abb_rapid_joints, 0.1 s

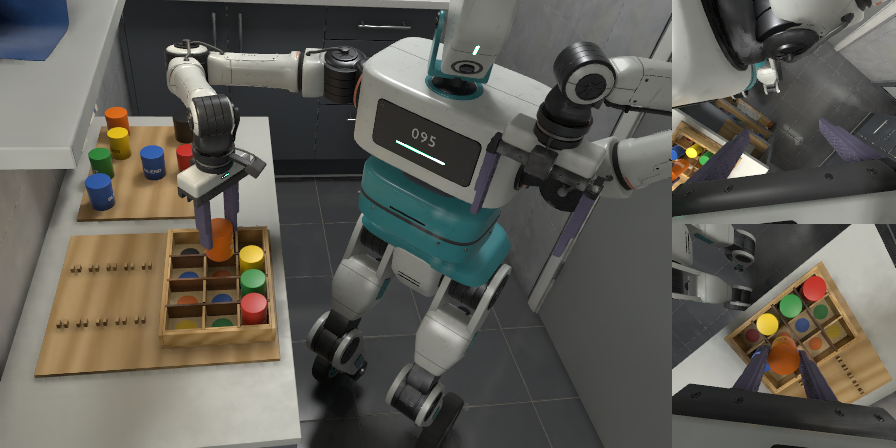R joints 84 57 -71 116 -87 104 -31, 401 -253 144, 0 0 -100, 100 -1 0, 52. L joints 5 133 45 128 -27 92 -123, 217 214 333, 0 0 -100, 0 100 0, 128. Torso joints 317. Base. Camera 933 326 911, -62 -38 -68, -59 80 9
T_ROB_R: MoveAbsJ [84.4,57.0,-71.4,116.1,-86.6,104.1,-30.5], vmax, fine, tool0;
T_ROB_R: g_MoveTo 52.4;
T_ROB_L: MoveAbsJ [5.2,132.7,45.1,128.4,-26.9,92.0,-123.5], vmax, fine, tool0;
T_ROB_L: g_MoveTo 128.0;
Set_torso [317.3];
Set_base [0.0,0.0,0.0];

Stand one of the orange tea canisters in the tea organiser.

T_ROB_R: MoveAbsJ [83.8,57.1,-71.6,116.3,-87.1,103.6,-30.6], vmax, fine, tool0;
T_ROB_R: g_MoveTo 41.1;
